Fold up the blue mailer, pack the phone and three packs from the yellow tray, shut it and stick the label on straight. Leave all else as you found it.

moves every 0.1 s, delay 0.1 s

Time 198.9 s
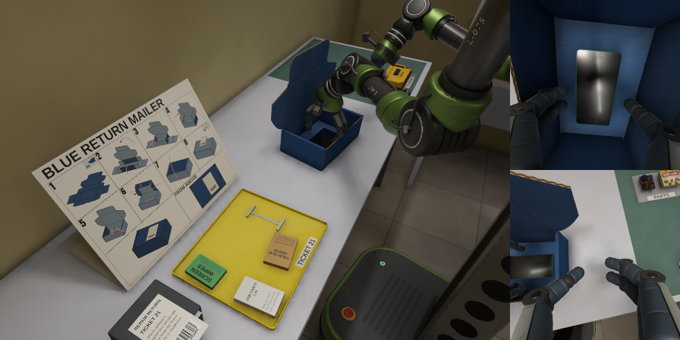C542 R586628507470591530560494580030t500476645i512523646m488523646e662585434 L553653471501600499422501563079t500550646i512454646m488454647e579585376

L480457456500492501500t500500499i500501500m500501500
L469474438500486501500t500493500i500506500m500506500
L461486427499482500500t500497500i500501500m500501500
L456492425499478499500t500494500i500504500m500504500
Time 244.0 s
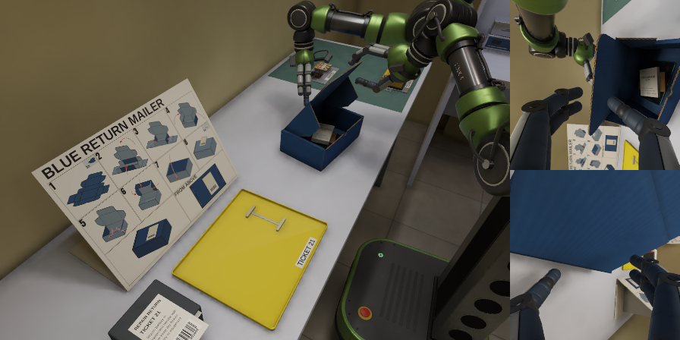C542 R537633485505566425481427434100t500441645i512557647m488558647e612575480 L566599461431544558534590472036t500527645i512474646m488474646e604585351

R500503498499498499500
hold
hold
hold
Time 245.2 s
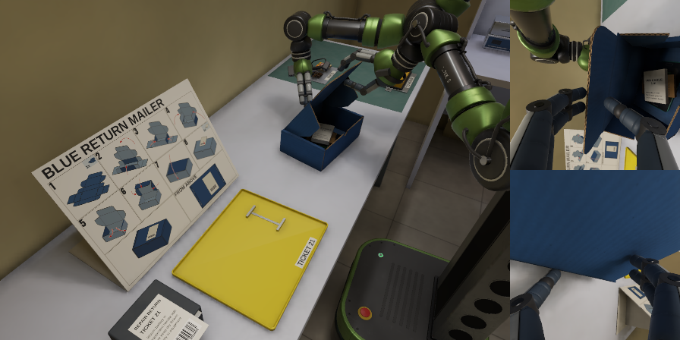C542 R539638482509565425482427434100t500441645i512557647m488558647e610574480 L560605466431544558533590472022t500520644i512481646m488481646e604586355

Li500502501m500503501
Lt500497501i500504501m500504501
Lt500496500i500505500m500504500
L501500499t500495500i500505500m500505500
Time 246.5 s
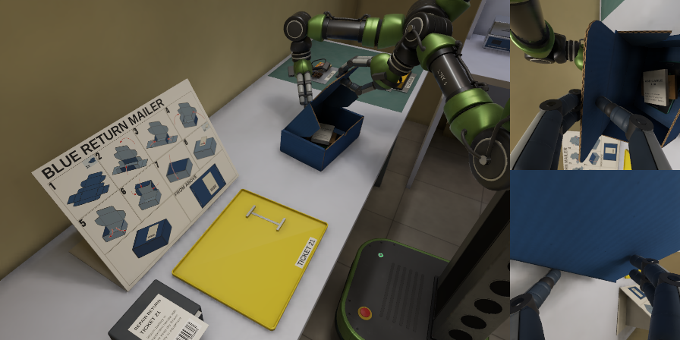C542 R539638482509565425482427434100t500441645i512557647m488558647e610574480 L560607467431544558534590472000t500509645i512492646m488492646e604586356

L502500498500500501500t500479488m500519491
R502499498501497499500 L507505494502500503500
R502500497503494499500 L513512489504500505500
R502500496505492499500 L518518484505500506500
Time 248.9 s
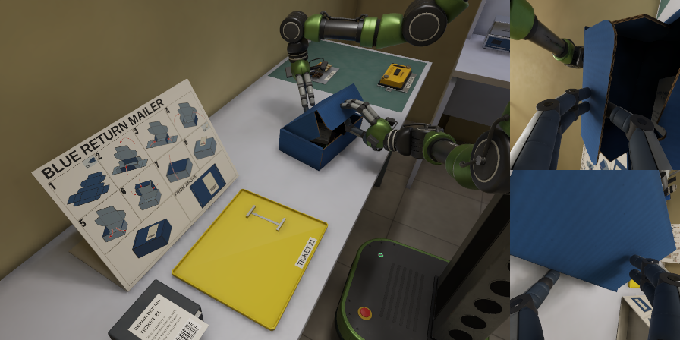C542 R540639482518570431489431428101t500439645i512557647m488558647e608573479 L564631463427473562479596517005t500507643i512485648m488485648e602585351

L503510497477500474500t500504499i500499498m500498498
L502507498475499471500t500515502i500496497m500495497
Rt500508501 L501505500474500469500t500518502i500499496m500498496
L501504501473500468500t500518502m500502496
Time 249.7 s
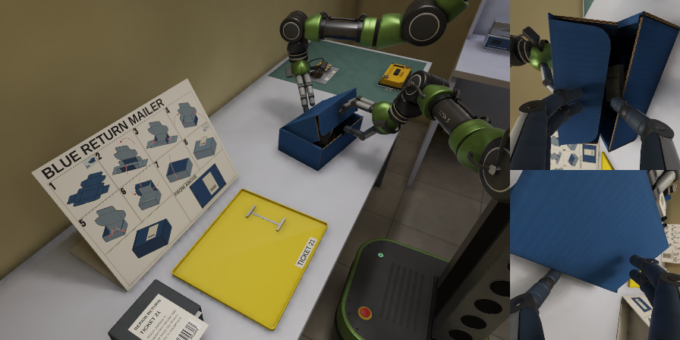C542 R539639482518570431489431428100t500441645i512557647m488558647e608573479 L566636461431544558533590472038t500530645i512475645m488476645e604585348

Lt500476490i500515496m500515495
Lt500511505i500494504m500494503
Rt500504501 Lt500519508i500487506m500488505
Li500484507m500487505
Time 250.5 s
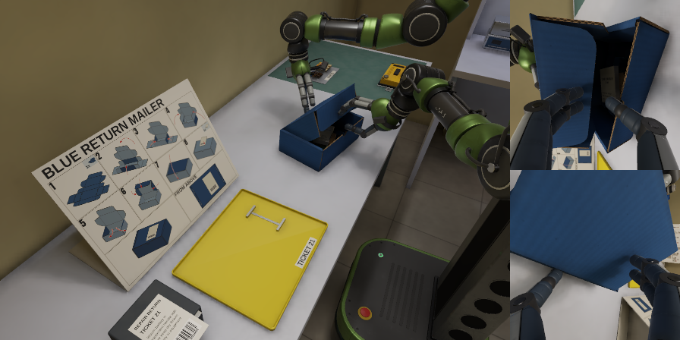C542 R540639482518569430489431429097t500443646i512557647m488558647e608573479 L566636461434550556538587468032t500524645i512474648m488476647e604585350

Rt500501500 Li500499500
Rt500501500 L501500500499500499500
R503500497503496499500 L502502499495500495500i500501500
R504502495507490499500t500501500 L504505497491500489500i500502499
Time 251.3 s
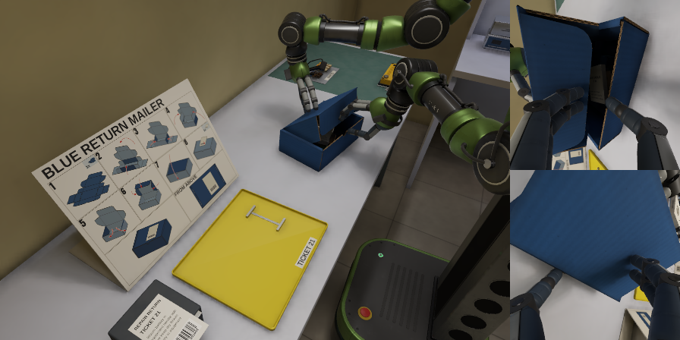C542 R541640480528577442499440420098t500443645i512558647m488558647e608574476 L568640459441564549549577458030t500524645i512477647m488477647e604585353

R507507491519487501500 L509518493494500493500
R506507492518490501500t500499500i500499500 L511514491
R506507494516492501500 L519507485
R506508494515494502500 L529500476i500497500
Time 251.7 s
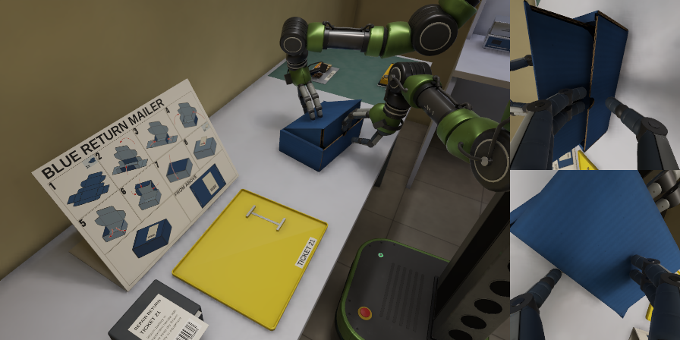C542 R542642478534586462510457410100t500442646i512558646m488559646e610576470 L571646457446571545554570454028t500524645i512479646m488479646e604586355

R506508494515495502500 L534489472m500498500
R504507495515495502500m500497501 L534480471i500499500
R504507495514496502500m500496501 L525480479
R503506497512497502500 L515487487
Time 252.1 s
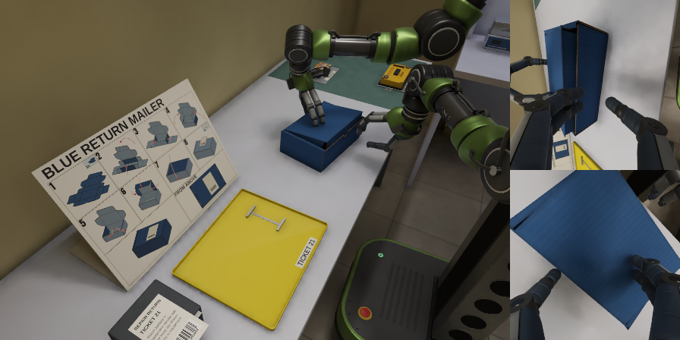C542 R544644477534591478516471406101t500441646i512558646m488560646e613577466 L581643449447572545555570454030t500524645i512477647m488477646e604585347

R503506498510498502500
R503505498509498502500m500497501
R503504499507498501500m500496501
R503503499 L501499500
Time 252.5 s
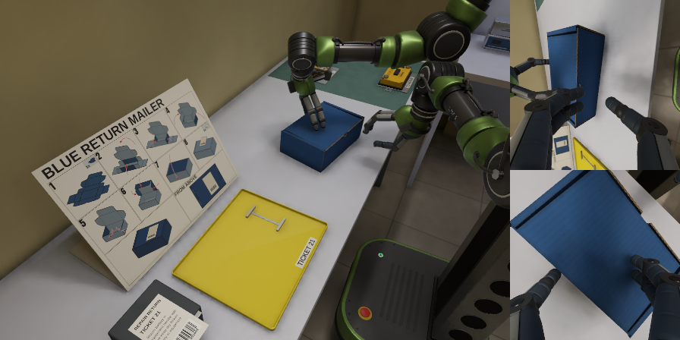C542 R544645477532594488518481403100t500441646i512558646m488559646e615578464 L583641446447572545555570454030t500524645i512477647m488477646e603584344

hold
hold
R502494500m500495501
R501484501m500495502
R500474502
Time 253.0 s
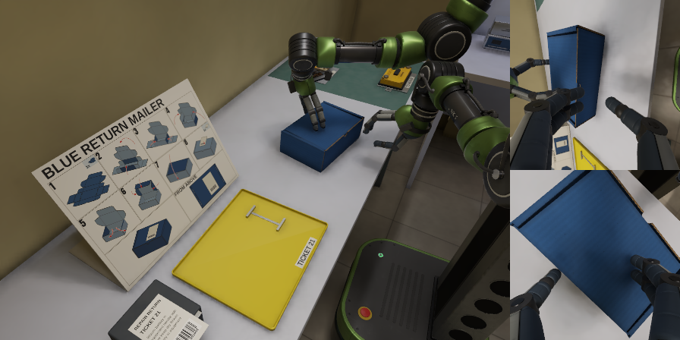C542 R544645477532594489519483403100t500441646i512558646m488559646e615578464 L583641446447572545555570454030t500524645i512477647m488477646e603584344

R498468503501502501500t500504500i500495500m500495500 L499497497499502500500t500505500i500496500m500496500
R501474505498514508500t500512500i500488500m500490499 L487484484496508502500t500506500i500495500m500495500
R505481507495527515500i500488500 L472469468492516505500i500495500
R509488509492539520500t500512500i500488500m500489499 L460457456490522506500
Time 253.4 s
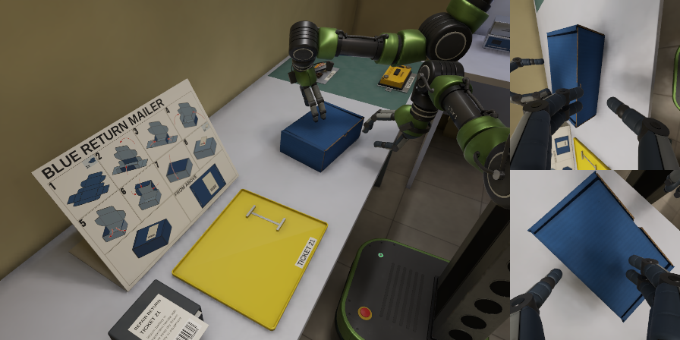C542 R543637477530595489516484403090t500445646i512554646m488551647e616579464 L582640445448572545554569452036t500527645i512474647m488474646e603584343

R511492509491544521500t500512500i500488500m500488500 L454453449489525507500
R511493509491547521500t500512500i500488500m500488500 L451454446489524507500
R512494508492548520500t500512500i500488500m500488500 L448456445489523506500
R511495508492548519500t500512500i500488500m500488500 L446460444490521506500
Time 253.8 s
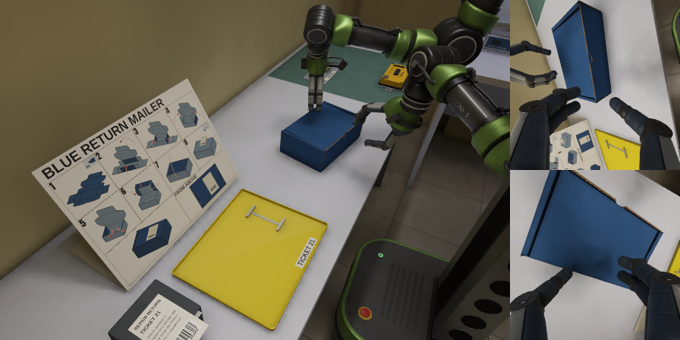C542 R545634480500597474478474406061t500460646i512539646m488538647e627582466 L569626431455574550535566433041t500530645i512471647m488472647e612580333

R511496507492549518500t500512500i500488500m500488500 L445463442491520505500
R511497507492549516500t500504499i500497500m500497500 L444468441492518504500
R511497506492550515500t500512497i500491498m500491498 L443472439493515503500
R510497506491550514500t500502500i500499500m500499500 L443477437495512502500
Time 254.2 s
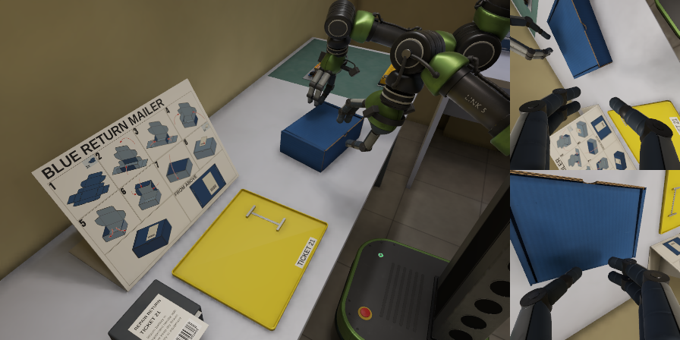C542 R548632482466591475440459431036t500473646i512527647m488526647e639585466 L552614414464577552515560422041t500530645i512471647m488472647e628579338

R510497505491550513500t500511497i500492498m500492498 L442482435496509501500
R509498505490550511500t500498501i500499501m500500501 L443487433498506500500
R509499504490551510500t500504499i500496499m500496499 L444492431500502499500
R509499504489551509500t500495502i500502501m500502501 L447497429502499499500
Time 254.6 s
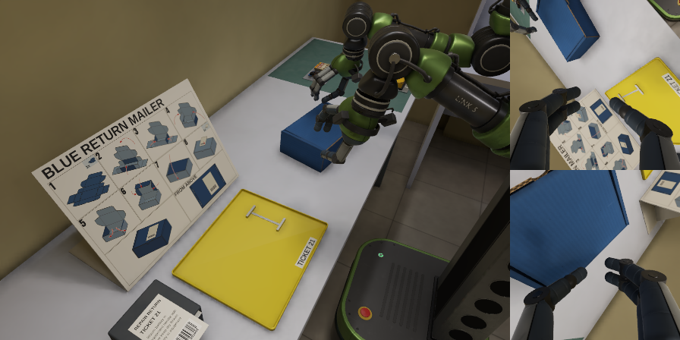C542 R550631484444582492421444475023t500481644i512521645m488521645e650586463 L534608394470579553505557418041t500530645i512471647m488472647e629582357

R509499504488551508500i500501501m500502501 L449502427504495499500
R508499505487551506500 L453507425505492498500
R508499505486551505500 L455512424507488498500
R508500505485551504500 L458516424509485499500
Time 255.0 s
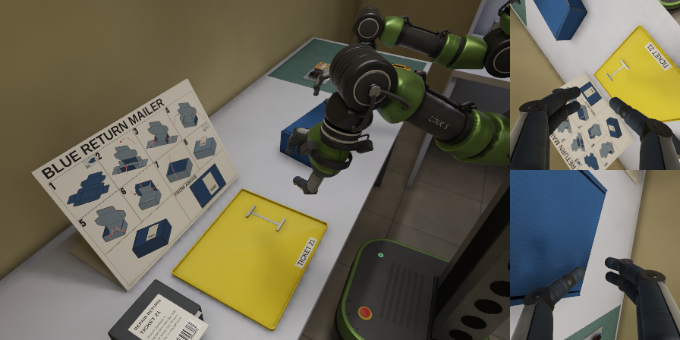C542 R552631486438577515427437526029t500476645i512523647m488522647e657586462 L518608372470577556508560421041t500530645i512471647m488472647e613586365

R508500505484550503500 L461520423510483499500
R507500505483550501500 L464523424511480500500
R507500506482549500500 L467527424512478501500
R506500507480549499500 L468530426513476502500
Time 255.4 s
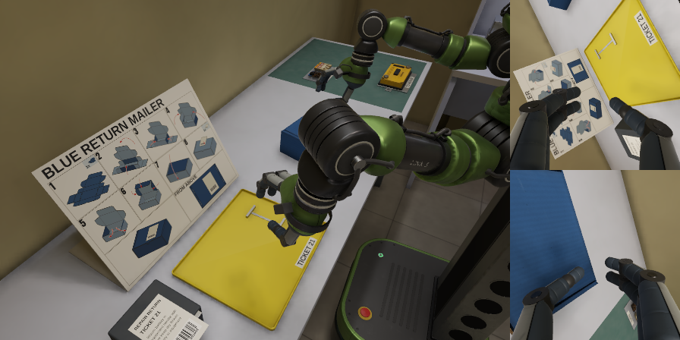C542 R554631488450580533456443570030t500476645i512523647m488523647e658586461 L505614348462572558521568430041t500530645i512471647m488472647e598586362

R506501507479548498500 L469533427514475503500
R506501508477547496500 L470536428514473504500
R506501508476546495500 L470538430515472505500
R506501509474546494500 L469541432515471507500
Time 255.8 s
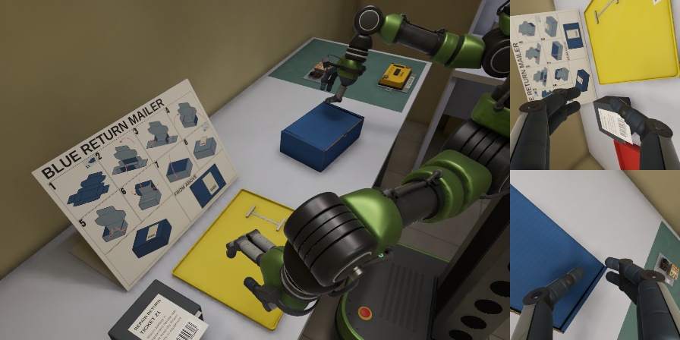C542 R556632491470588536499462592030t500476645i512523647m488523647e655586462 L495624325445561557535578449041t500530645i512471647m488472647e588584353

R506502509473545493500 L470540438514472508500
R507502509471544492500 L479530455509479506500
R507502509472540491500 L488517475505487503500
R506501507479529493500
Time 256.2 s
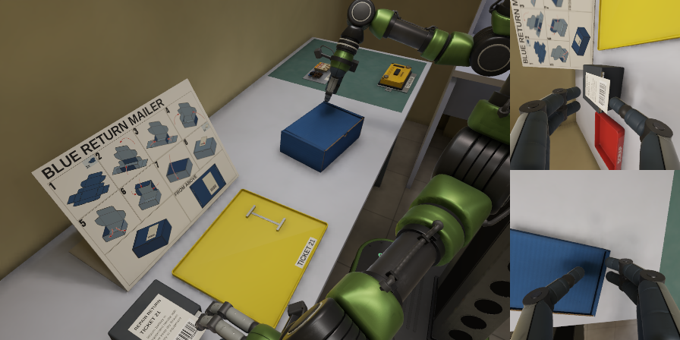C542 R558633493492598518544487589030t500476645i512523647m488523647e649586464 L485636305426548547540588474041t500530645i512471647m488472647e581581343

hold
R502500502
hold
R501500500
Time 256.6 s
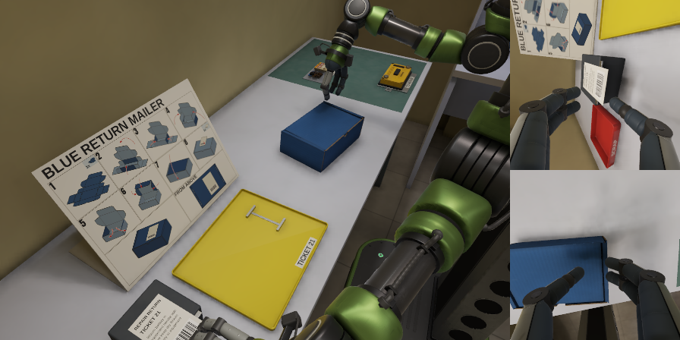C542 R559633494500600501564499577030t500476646i512523647m488523647e646586466 L484637302423547544541588477041t500530645i512471647m488472647e580580341

hold
hold
hold
R502500502 L501498501
L501498501
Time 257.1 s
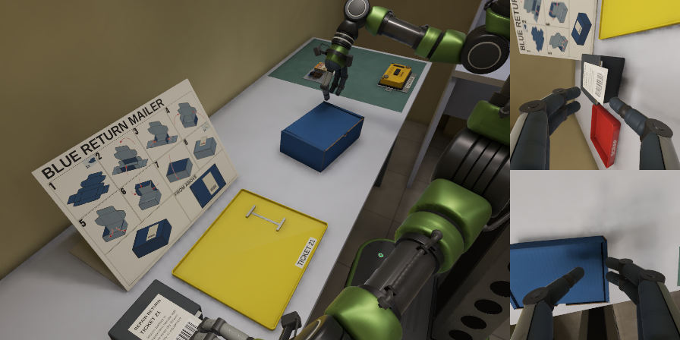C542 R559633494500600501564499577030t500476646i512523647m488523647e646586466 L483638302423547544541588477041t500530645i512471647m488472647e580580341

hold
hold
L496506505i500501500
L490514510500500501500t500497499i500503499m500503499
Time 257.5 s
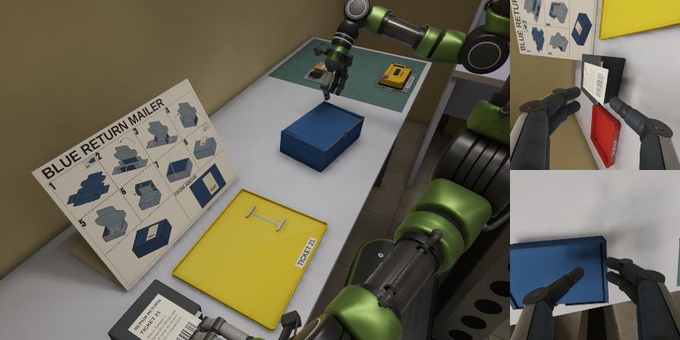C542 R560633494500600501564499577030t500476646i512523647m488523647e646586466 L483637303423547544541588477041t500530645i512471647m488472647e580580341

L485519513t500498500i500502500m500502500
L483519514t500497500i500503500m500503500
L482515513t500500501i500500501m500500501
L482511512
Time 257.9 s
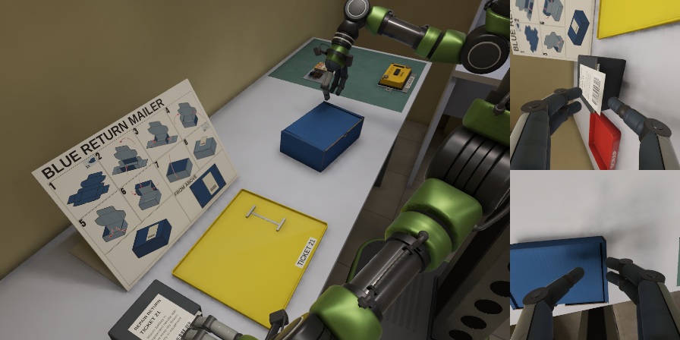C542 R560633494500600501564499577030t500476645i512523647m488523647e646586466 L479643306423547544541588477036t500527645i512474647m488474646e578580341

L487506509i500499500
hold
hold
Lt500495500i500505500m500505500
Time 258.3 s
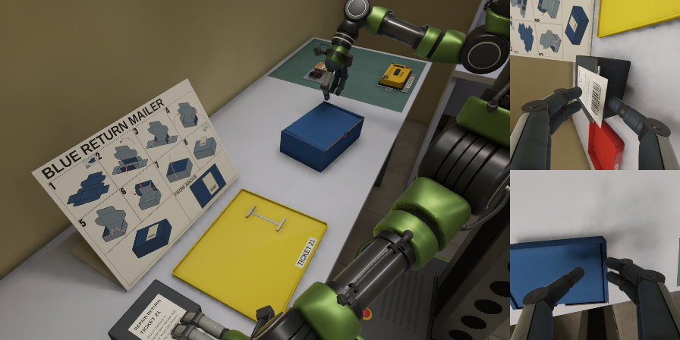C542 R560633494500600501564499577030t500476646i512523647m488523647e646586466 L474646309423547544541588477038t500528646i512473647m488473647e574579341

Lm500506500
Lt500494500i500505500m500506500
L501499500t500494500i500506500m500506500
Lt500495500i500506500m500506500
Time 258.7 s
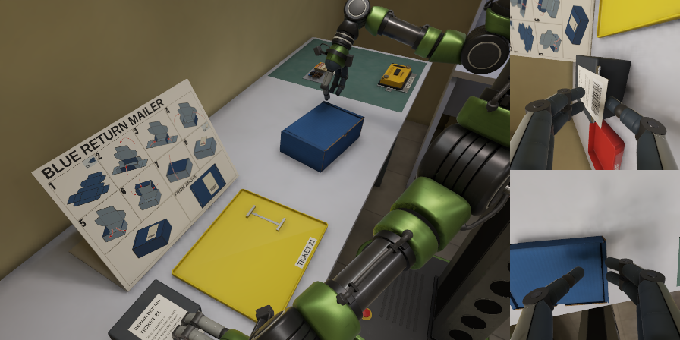C542 R560633494500600501564499577030t500476645i512523647m488523647e646586466 L474646309423547544541588477027t500523646i512478647m488479647e574578341

Lt500494500i500506500m500506500
Lt500494500i500506500m500506500
Lt500494500i500506500m500506500
Lt500494500i500506500m500506500
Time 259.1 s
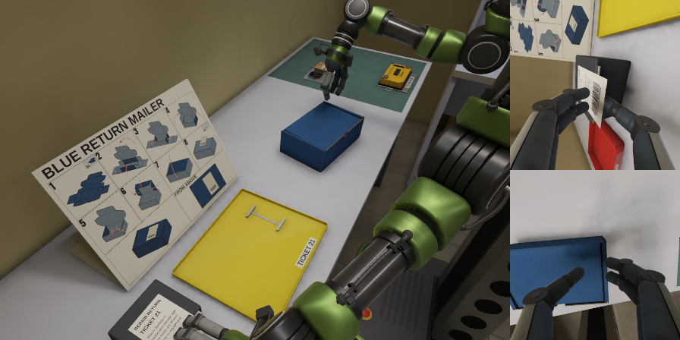C542 R560633494500600501564499577030t500476645i512523647m488523647e646586466 L474646309423547544541588477013t500516646i512485647m488485647e574578340

Lt500494500i500506500m500506500
Lt500494500i500506500m500506500
Lt500494500i500506500m500506500
Lt500498499i500502499m500502499
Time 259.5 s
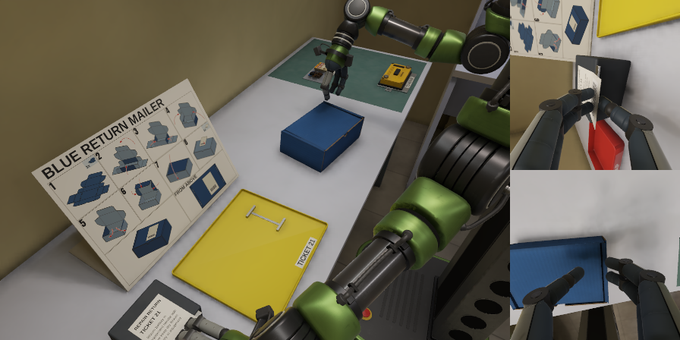C542 R560633494500600501564499577030t500476645i512523647m488523647e646586466 L474646309423547544541588477000t500509646i512491647m488492647e574578340

Lt500495497i500504497m500505497
Lt500491495i500507496m500508496
Lt500489495i500508497m500509496
Li500508497
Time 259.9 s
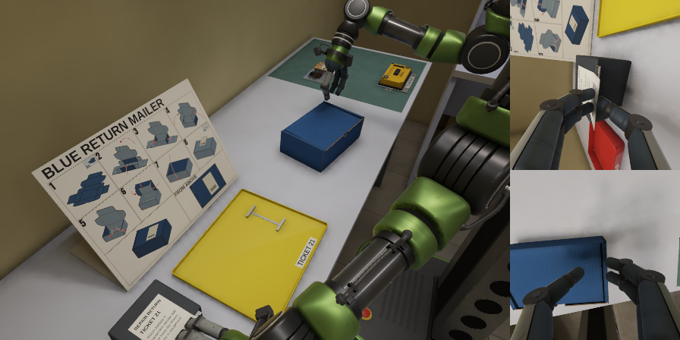C542 R560633494500600501564499577030t500476645i512523647m488523647e646586466 L474646309423547544541588477000t500508645i512492646m488492647e574578340

Lt500491496
hold
hold
L501489501
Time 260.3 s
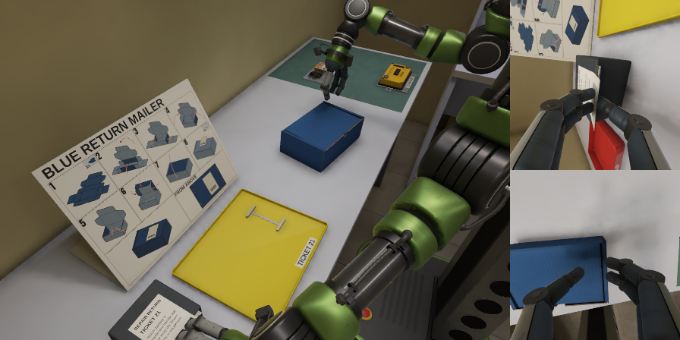C542 R560633494500600501564499577030t500476645i512523647m488523647e646586466 L474646309423547544540589477000t500507645i512493646m488493647e574578340

L500479501
L499470502
L498466502i500508497m500509496
L500464501
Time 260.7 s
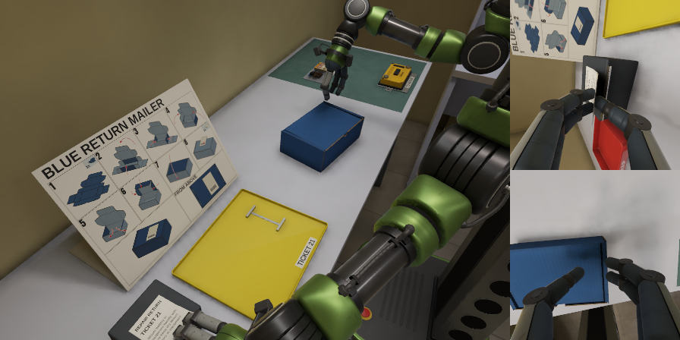C542 R560633494500600501564499577030t500476646i512523647m488523647e646586466 L474640309423547543541588477000t500506644i512493646m488493647e575579341

L504462499
L509460497
L514459498
L522463518502506501500
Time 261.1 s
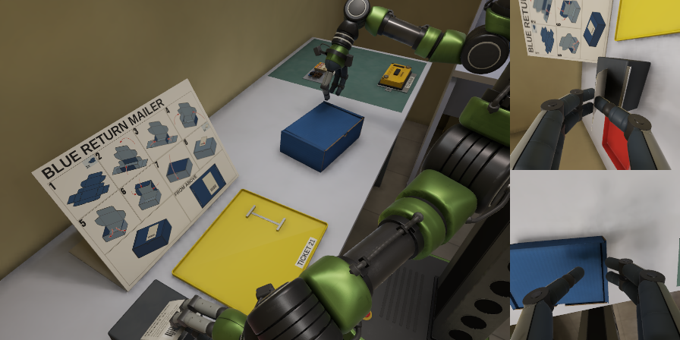C542 R560633494500600501564499577030t500476646i512523647m488523647e646586466 L475628309423547543541588477000t500506644i512493646m488493646e577580343

L531470541504512502500
L538476561505517502500
L540479571504519501500
L540481574503519500500
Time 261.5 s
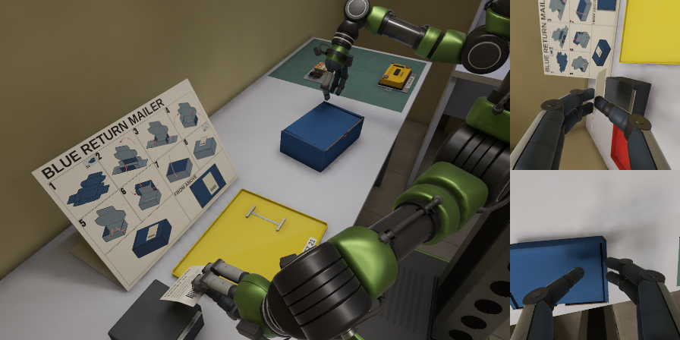C542 R560633494500600501564499577030t500476645i512523647m488523647e646586466 L484619321428544553537590475000t500506644i512493646m488493646e583583348

L540483576502519498500
L540485576501519497500
L540487577500518496500
L539489577499517496500
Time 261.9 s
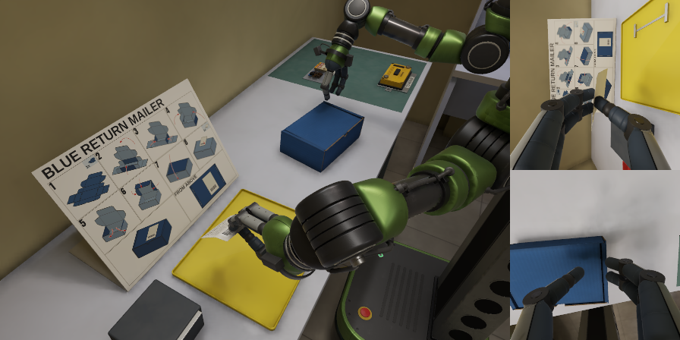C542 R560633494500600501564499577030t500476645i512523647m488523647e646586466 L496614345441545567533589469000t500506644i512493646m488493646e594585358

L539491577498515495500
L540493577498514495500
L540495577498513495500
L540498577498511495500
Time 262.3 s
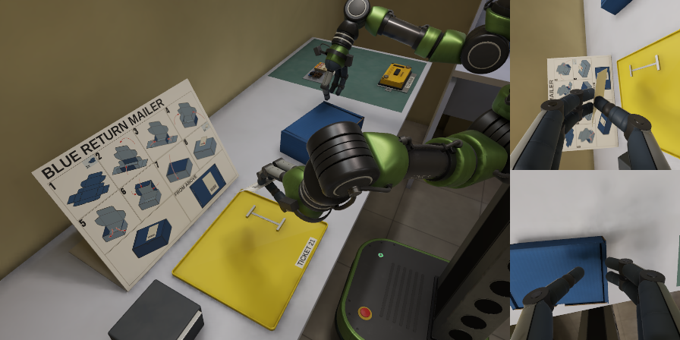C542 R560633495500600501564499577030t500476645i512523647m488523647e646586466 L508611370455550574533586462000t500506644i512493646m488493646e605586365

L541500577498509496500
L541502577498506497500
L542504577499504498500
L542507576501502499500
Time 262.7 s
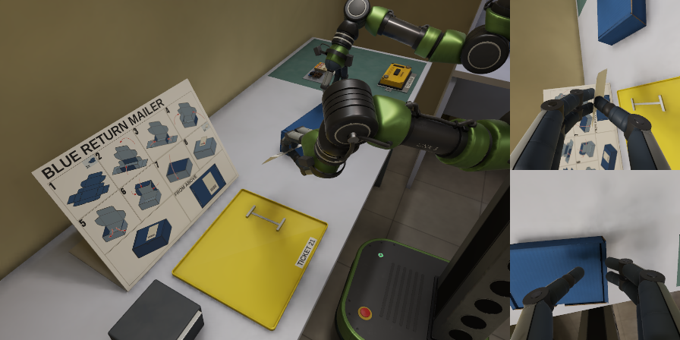C542 R560633495500600501564499577030t500476645i512523647m488523647e646586466 L520611394464554576533584457000t500506644i512493646m488493646e617585365

L543509576502499501500
L543512575504496503500
L544514575505494505500
L543516574507491507500
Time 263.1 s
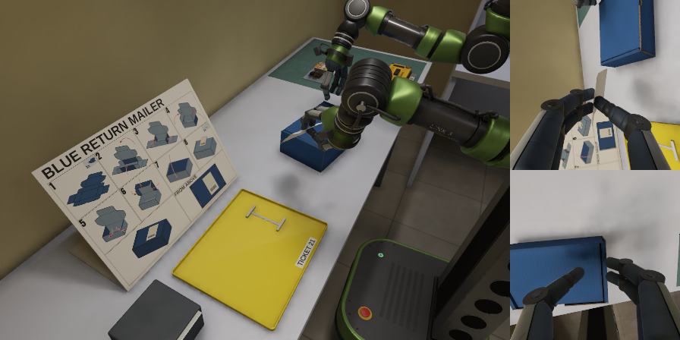C542 R560633495500600501564499577030t500476646i512523647m488523647e646586466 L533614419463553577533585458000t500506644i512493646m488493646e628582357

L543518572508489509500
L541519569509486511500
L540520566511485513500t500493497i500509496
L539521565512483515500
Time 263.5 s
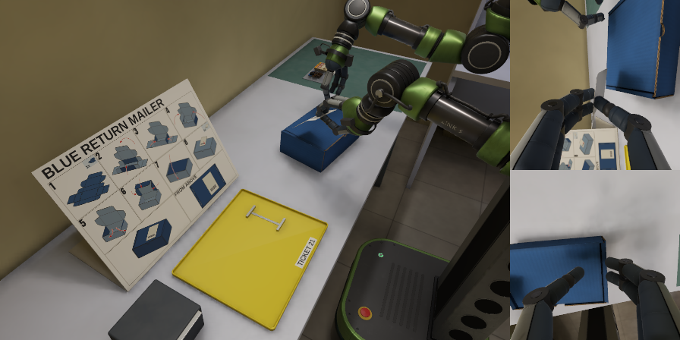C542 R560633495500600501564499577030t500476645i512523647m488523647e646586466 L545620441448543574529590468000t500506644i512493646m488493646e625580340

L539523565514482518500
L538521560514483518500
L529513543511488513500
hold
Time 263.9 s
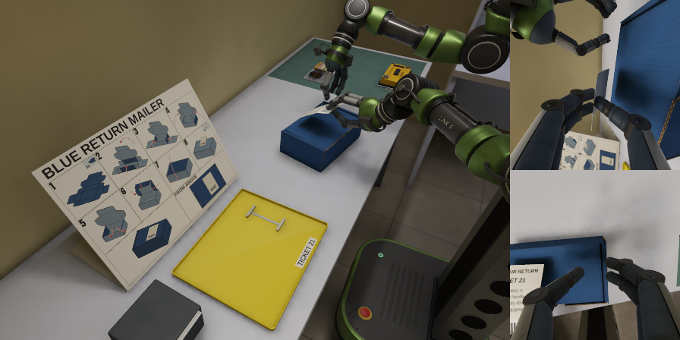C542 R560633495500600501564499577030t500476645i512523647m488523647e646586466 L556627460428523566516597484000t500506644i512493646m488493646e608583341

L508501508
hold
hold
hold
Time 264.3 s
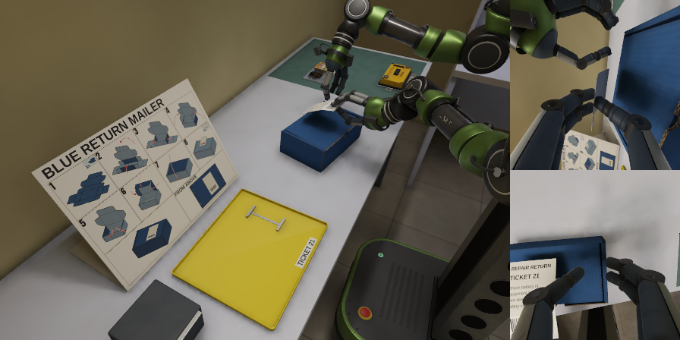C542 R560633495500600501564499577030t500476646i512523647m488523647e646586466 L559628464425517564513599488000t500506644i512493646m488493646e604584346

hold
L500499500
hold
R500499498
hold
